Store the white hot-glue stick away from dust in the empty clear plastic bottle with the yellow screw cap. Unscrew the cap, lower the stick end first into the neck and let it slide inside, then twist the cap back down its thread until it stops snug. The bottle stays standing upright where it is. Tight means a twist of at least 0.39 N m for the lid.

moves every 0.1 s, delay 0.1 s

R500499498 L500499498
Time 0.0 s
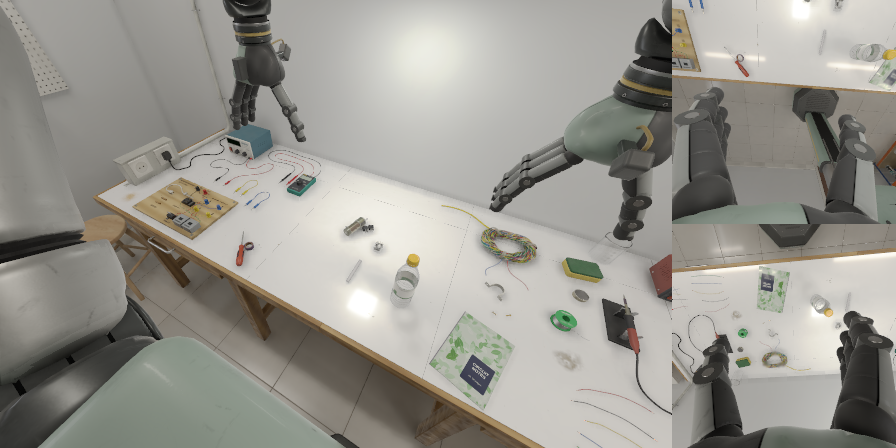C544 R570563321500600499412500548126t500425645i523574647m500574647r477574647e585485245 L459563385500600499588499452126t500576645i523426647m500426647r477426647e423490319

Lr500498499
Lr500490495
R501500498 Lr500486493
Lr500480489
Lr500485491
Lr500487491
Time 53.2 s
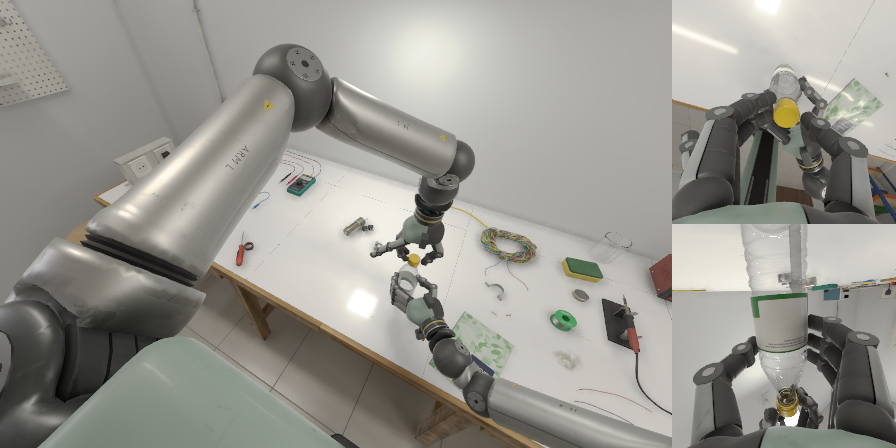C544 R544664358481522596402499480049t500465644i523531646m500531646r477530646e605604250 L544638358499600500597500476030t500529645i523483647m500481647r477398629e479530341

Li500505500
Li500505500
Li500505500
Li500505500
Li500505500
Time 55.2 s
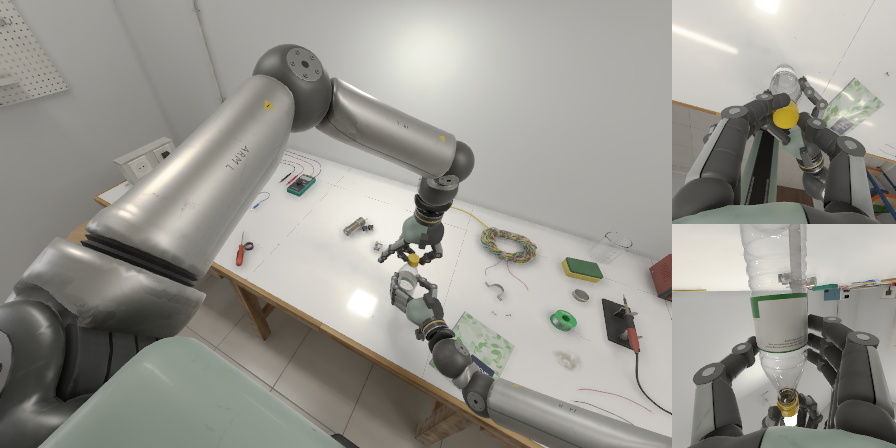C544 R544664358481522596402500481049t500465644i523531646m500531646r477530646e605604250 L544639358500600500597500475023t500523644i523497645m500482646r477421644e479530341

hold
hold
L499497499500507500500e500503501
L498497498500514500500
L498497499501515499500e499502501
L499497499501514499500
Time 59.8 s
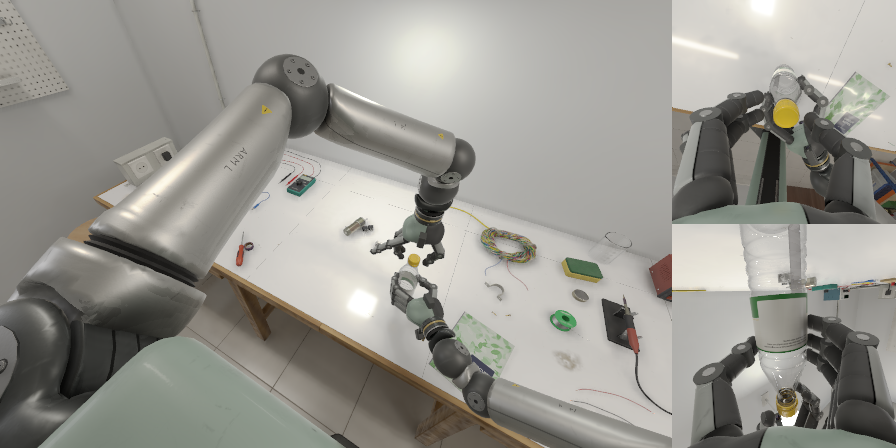C544 R544664358481522596402500480049t500464645i523531646m500531645r477530646e605604250 L544638358500600500594500467046t500533645i523469647m500469647r477398629e478533342

L498500498t500499500i500501500m500501500
L498500497t500493498i500505499m500506499r500502502
Lt500498500i500501500m500501500r500499500
Lt500494499i500505499m500504499r500501501
Lt500500501i500501501m500501501r500499499
Lt500497500i500504500m500504500
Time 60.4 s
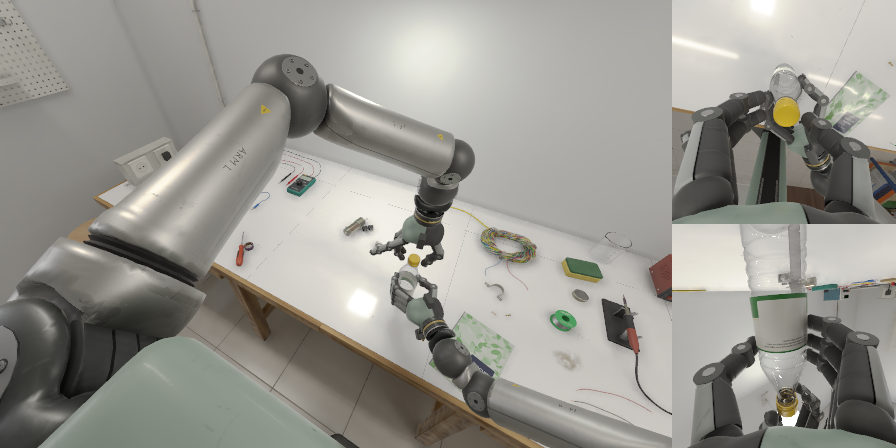C544 R544664358481522596402500480049t500464645i523531646m500531645r477530646e605604250 L544639358500600500594500467040t500529644i523472646m500472646r477398629e478533342

Lt500496501i500504501m500504501r500498498
Li500505500m500505500
Lt500495500i500505500m500505500
Lt500501500i500505500m500506500
Li500505500m500505500
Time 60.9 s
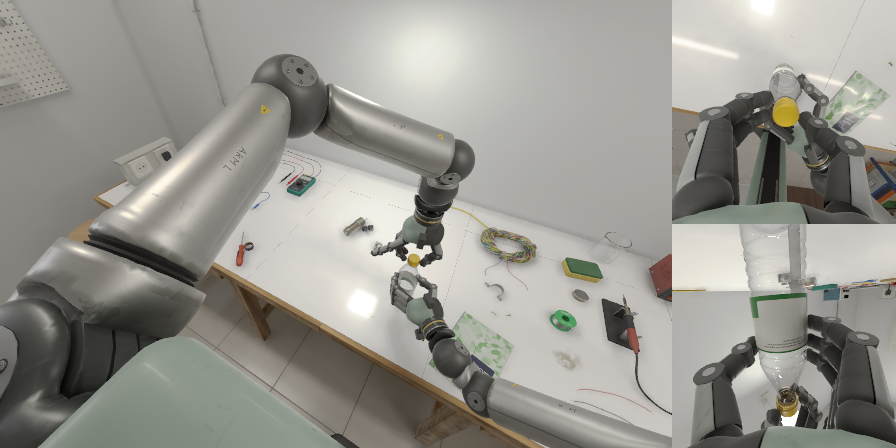C544 R544664358481522596402500480049t500464645i523531646m500531645r477530646e605604250 L544639358500600500594500467030t500526645i523478647m500478647r477400632e478533342

Li500505500m500505500
Li500505500m500500499
Li500505500m500499500
Li500505500
Li500505500
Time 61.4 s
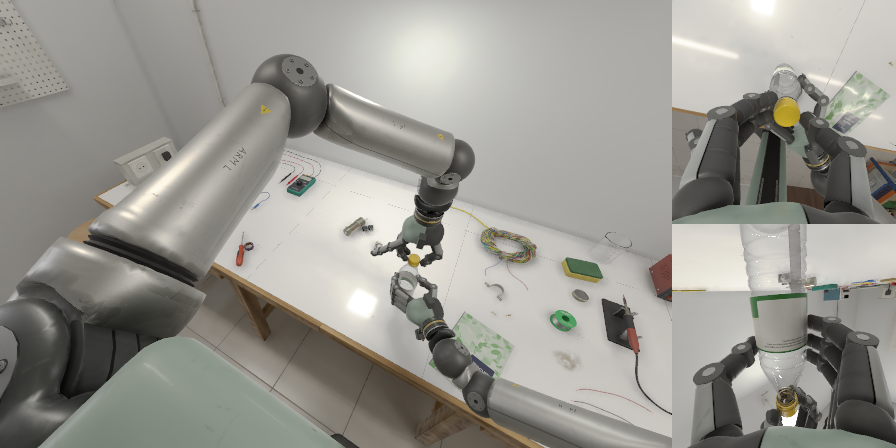C544 R544664358481522596402500480049t500464645i523531646m500531645r477530646e605604250 L544639358500600500594500467029t500528645i523485647m500480647r477400632e478533342

Li500505500
Li500505500
Li500506500
Lt500493498i500505498m500506498
Lt500482494i500512494m500514495r500501500
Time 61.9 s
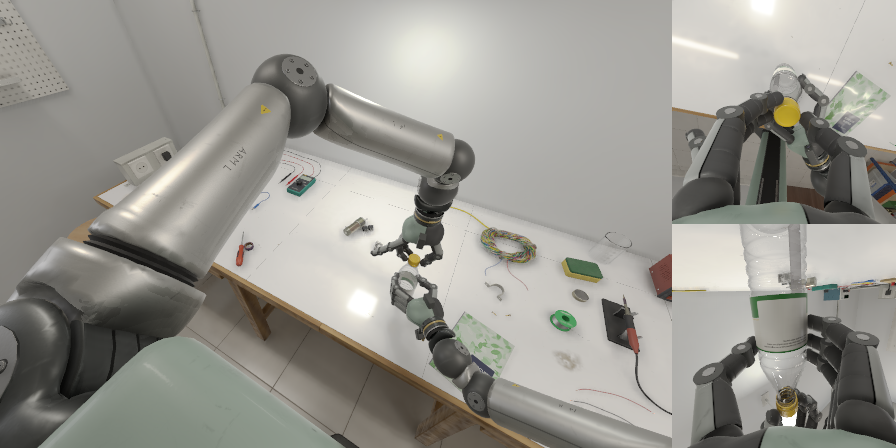C544 R544664358481522596402500480049t500464645i523531646m500531645r477530646e605604250 L544639358500600500594500467030t500528645i523491648m500480647r477400632e478533342

Lt500479492i500514492m500515494r500504503
Lt500477491i500516491m500517493r500506505
Lt500474489i500518490m500520492r500505504
Lt500472488i500519490m500521491r500503502
Lt500473488r500503502
hold
Lm500522491r500502501
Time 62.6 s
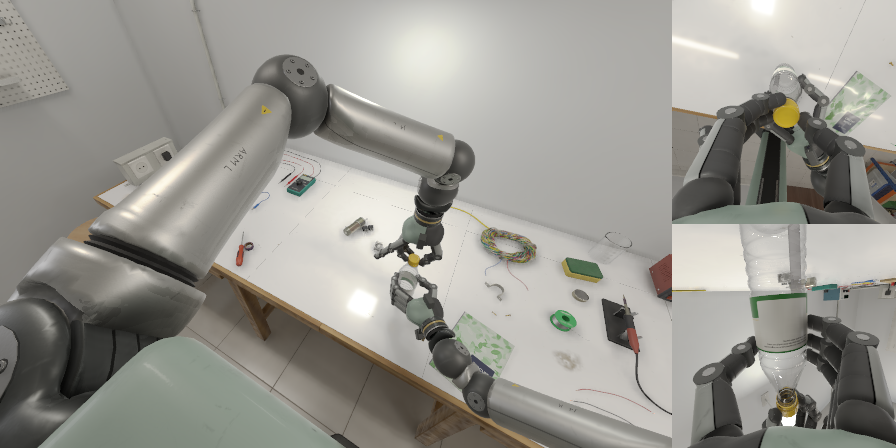C544 R544664358481522596402500480049t500464645i523531646m500531645r477530646e605604250 L544639358500600500594500467024t500524644i523493645m500482646r477412640e478533342

hold
Lr500503502
Lr500504502
L500498499
hold
Li500518491r500503501
Rt500533490i500483496m500482495 Lr500504502
hold
Lr500504502
L499498499500504500500
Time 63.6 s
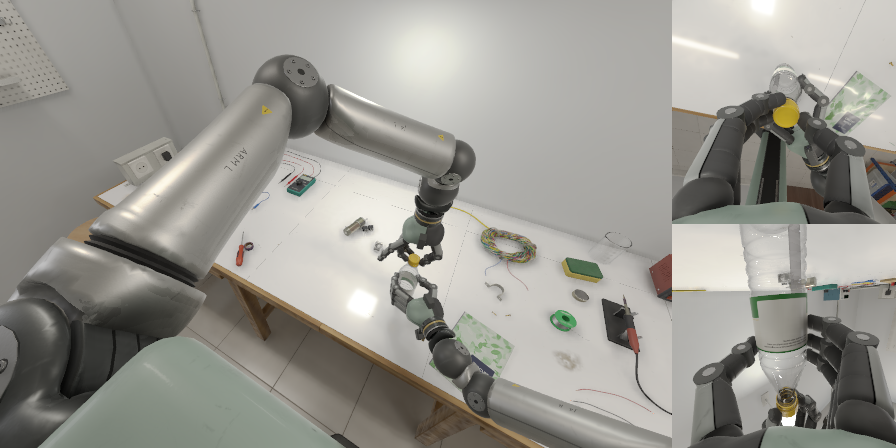C544 R544664358481522596402500480049t500464645i523531646m500531645r477530646e605604250 L544639358499600500594500467024t500524644i523493646m500482646r477419644e478533342

L498498498500510500500
L498498498500514499500
L499498498500514499500t500470486i500521489m500525489r500501500
L499498499500513500500t500467483i500524487m500528487
L499498499500512500500t500464480i500527484m500531484
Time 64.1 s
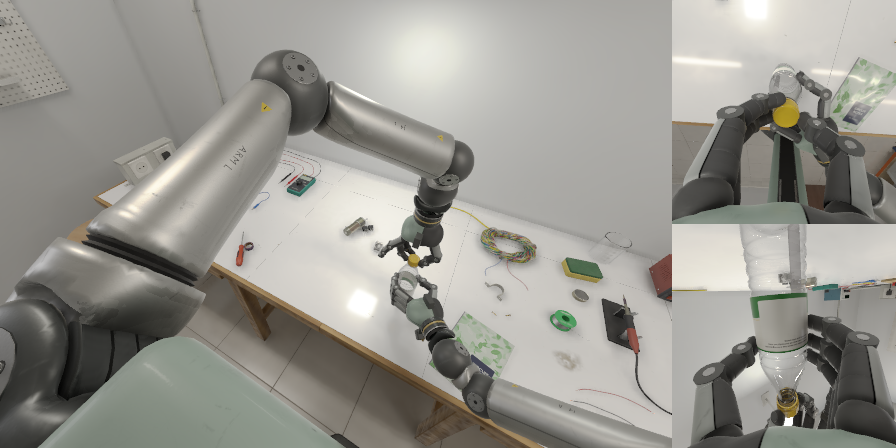C544 R544664358482522596402500481049t500465645i523531646m500531645r477530646e605604250 L543639358500600500586500449023t500523644i523493646m500482646r477422645e478532342

L499498499500511500500
L499497499500509500500t500464480i500527484m500532484
L499497499500507499500
hold
hold
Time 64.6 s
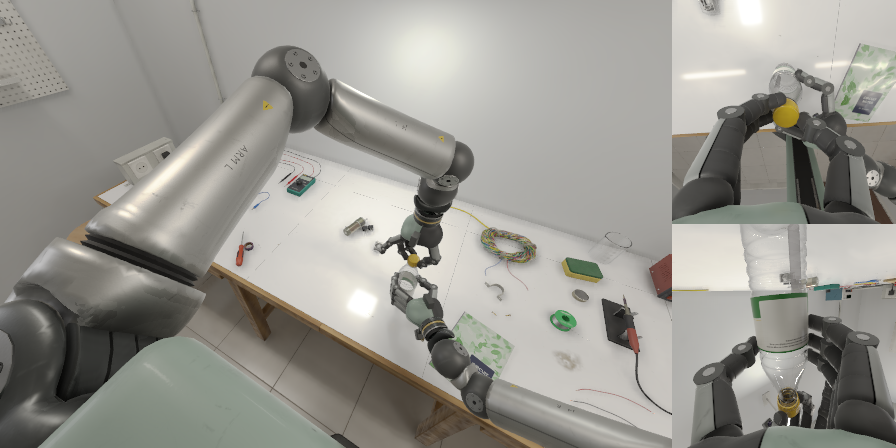C544 R544664358482522596402500482049t500465644i523532646m500532646r477531646e605605250 L543639358500600500578500438023t500523644i523493645m500482646r477423645e478531341

hold
L500498500500494500500t500480492i500514493m500517493
L501498500500488500500t500501500i500501500m500501500
L500498500500492499500i500499500m500499500
L500498499500498499500
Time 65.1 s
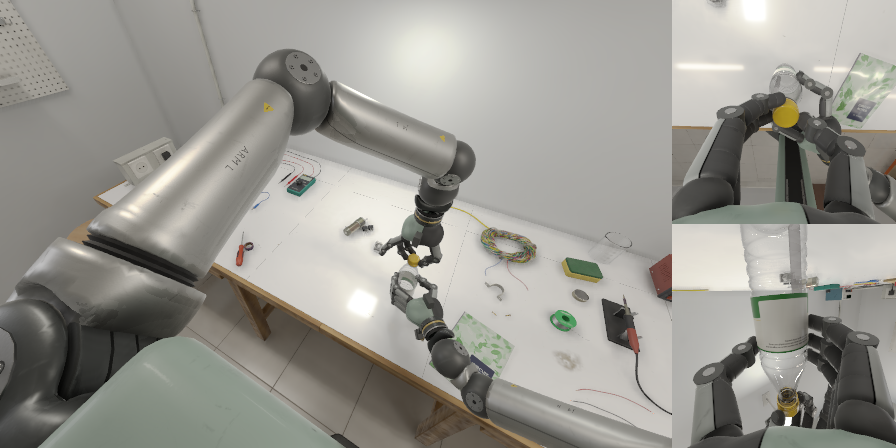C544 R544664358482522596402500482049t500465644i523532646m500531646r477530646e605605250 L544639358499600500585501448026t500525644i523492646m500481646r477423645e479531341

L499498499t500500499i500500499
Rt500524494i500486497m500485496r500488497 Li500500499m500500499
Rt500508499i500495499m500495499r500496499 Lt500504500i500496500m500496500r500498499
Rt500499500i500501500m500501500r500501500 Lt500510501i500487500m500491500r500488494
Lt500514501i500477499m500487500r500486492
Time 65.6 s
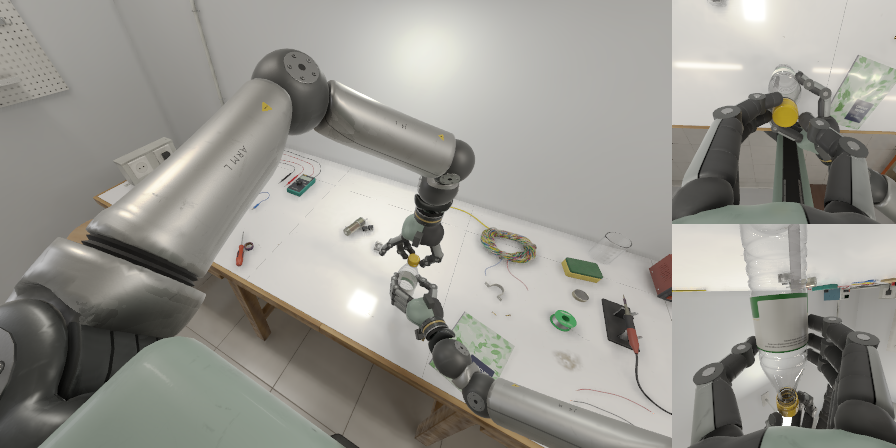C544 R544664358481522596402500481051t500463645i523532646m500532646r477531646e605604250 L544638358500600500585500448032t500527644i523488646m500478646r477422645e478532342

Ri500501500m500501500r500501500 Lt500514501i500476500m500488500r500486492
Rt500501500 Lt500512500i500482500m500490500r500487491
Rt500499500i500502500m500502500r500502500 Lt500507500r500490492
Rt500496500i500507500m500507500r500508500 Lt500503500r500492493
Rt500491500i500512500m500512500r500513500 Lt500499500r500495496
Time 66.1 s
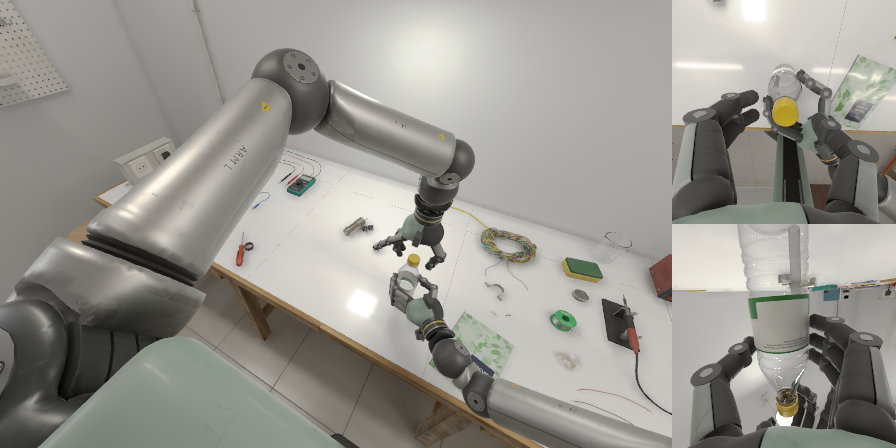C544 R544665358481522596402500480058t500460645i523535646m500535646r477534646e605604250 L544638358500600500585500448062t500543645i523463646m500463646r477402633e478531342

Rt500487500i500513500m500513501r500515500 Lt500498500
Rt500488500i500512500m500512501r500512500 Lt500497500
Rt500491500i500508500m500509500r500509500
Rt500496500i500505500m500505500r500505500
Rt500498500r500502500
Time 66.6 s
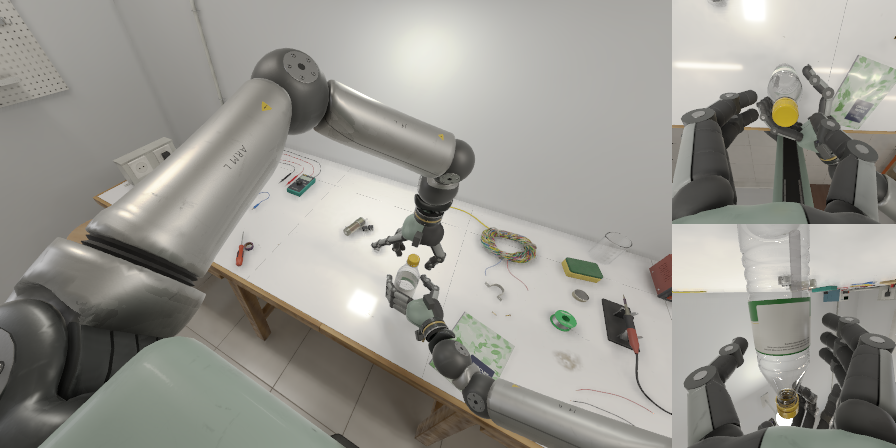C544 R544665358481522596402500480087t500447645i523551647m500552647r477552647e605604250 L544638358500600500585500448060t500541645i523462646m500462646r477398629e478531342

hold
hold
L499498499
L499491499
L498481499
L494471500
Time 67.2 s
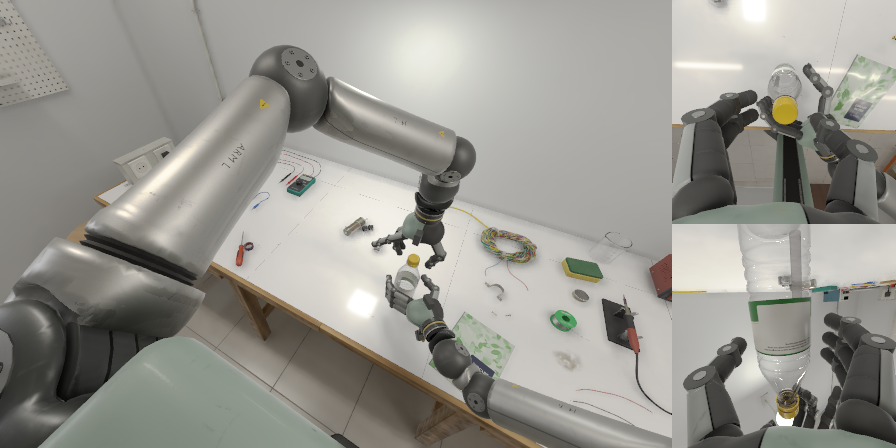C544 R544665358481523596402500480089t500446645i523553647m500553647r477553647e605604250 L544636358500600500585500448060t500540645i523462646m500462646r477398629e478531341

L488466500
L477471500
L466478503
L462483504
R499499498 L463485504
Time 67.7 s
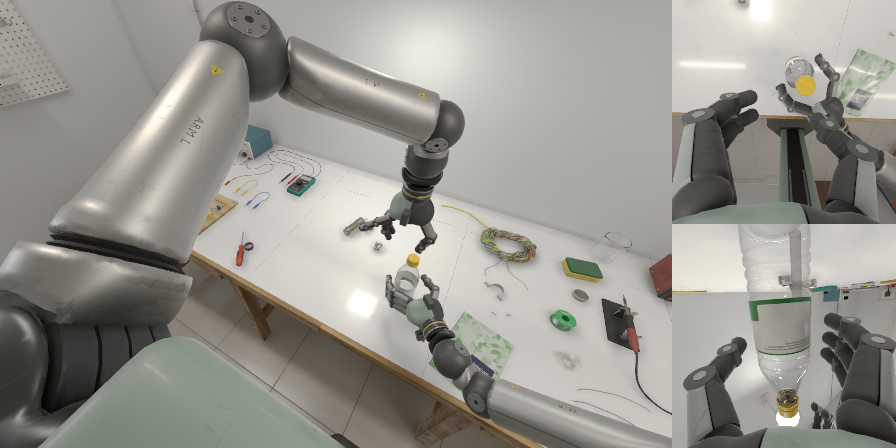C544 R544665358481522596402500480090t500446645i523553647m500553647r477553647e605604250 L532622359500600501585500448060t500540645i523462646m500462646r477398629e466521342

R501496491 L471489502
R504493481 L479491501
R506490470 L489495499
R507487461
R507486459e519492477
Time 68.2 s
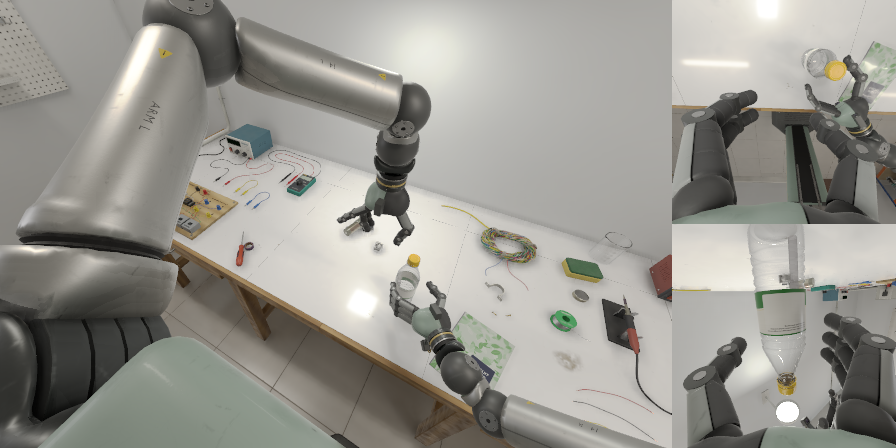C544 R546662348481523595402500480090t500446645i523553647m500553647r477553647e610603245 L521617360500600500585500448060t500540645i523462646m500462646r477398629e453517342

R507487460e517491478 Le505498498
R505489469e512493482
R503492478
R501496488
hold
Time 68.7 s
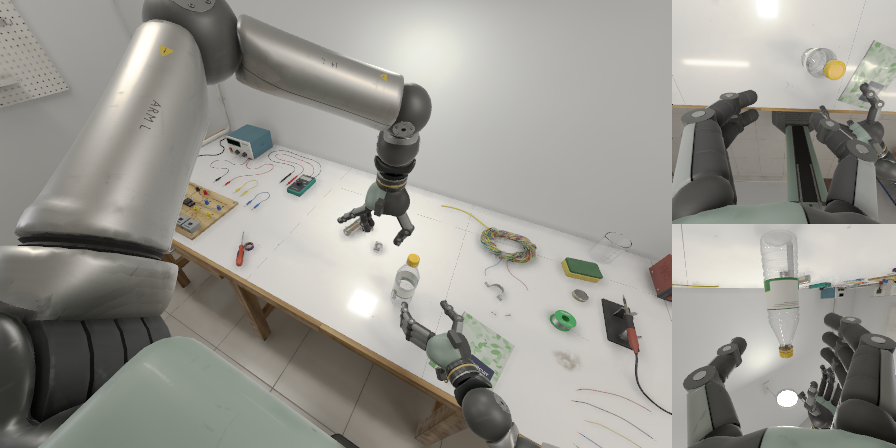C544 R549656332481523596402500480090t500446645i523553647m500553647r477553647e618599234 L521617361500600500585500448060t500540645i523462646m500462646r477398629e453516342

hold
hold
hold
hold
L499500498
hold
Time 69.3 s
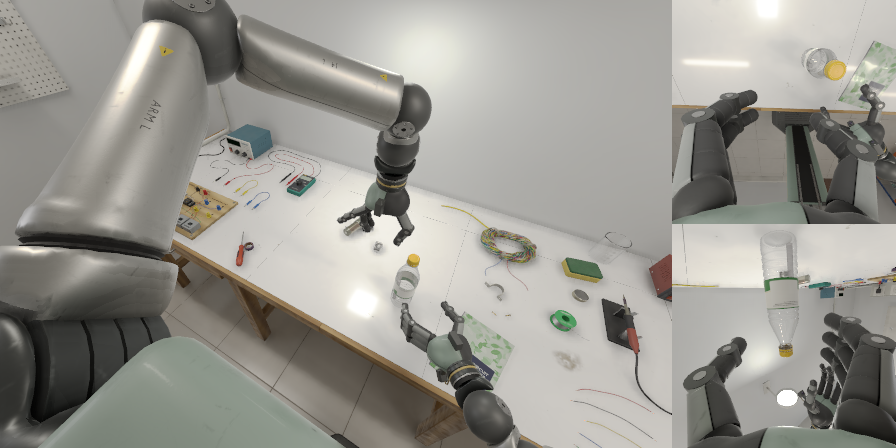C544 R549656332481522596402500480090t500446645i523553647m500553647r477553647e618599233 L521617360500600500585500448060t500540645i523462646m500462646r477398629e453516342

hold
hold
hold
hold
hold
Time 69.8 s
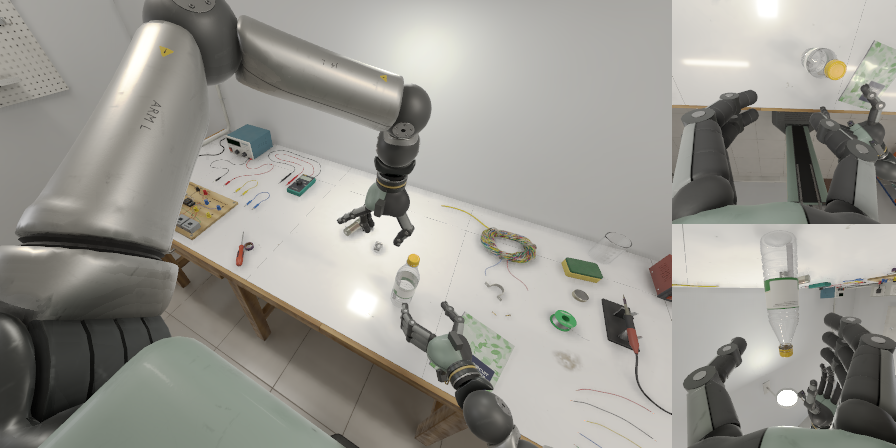C544 R549656332481522596402500480090t500446645i523553647m500553647r477553647e618599233 L521617360500600500585500448060t500540645i523462646m500462646r477398629e453516342

hold
hold
hold
hold
hold
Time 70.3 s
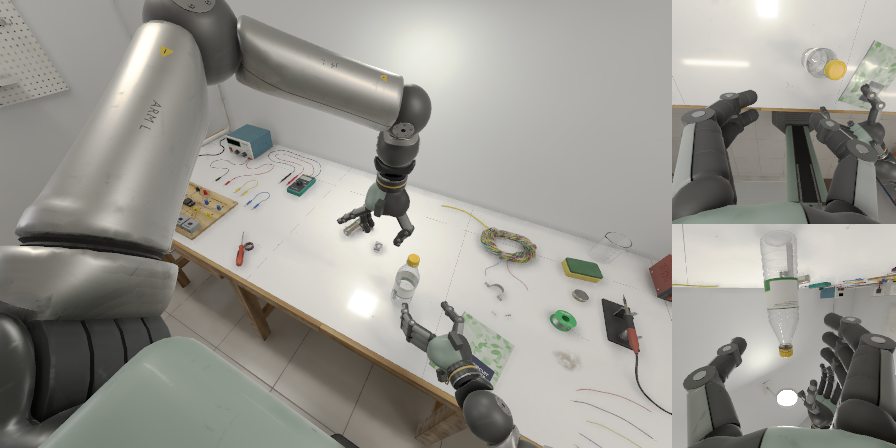C544 R549656332481522596402500480090t500446645i523553647m500553647r477553647e618599233 L521617360500600500585500448060t500540645i523462646m500462646r477398629e453516342

hold
hold
hold
hold
hold
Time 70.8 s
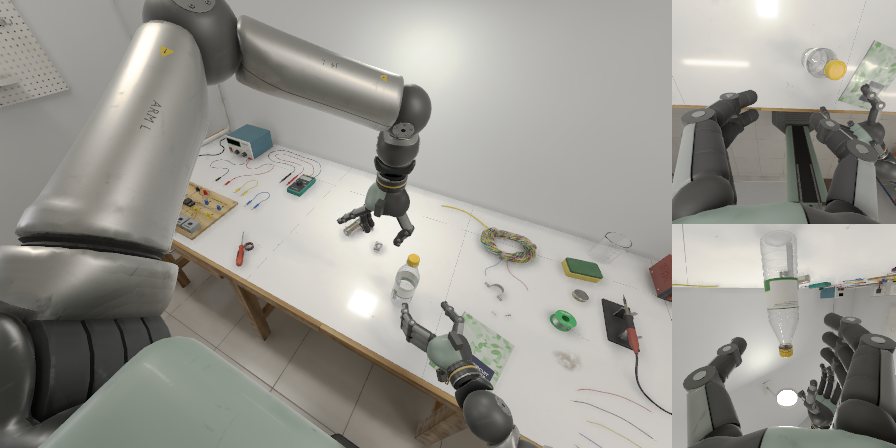C544 R549656332481522596402500480090t500446645i523553647m500553647r477553647e618599233 L521617360500600500585500448060t500540645i523462646m500462646r477398629e453516342

done
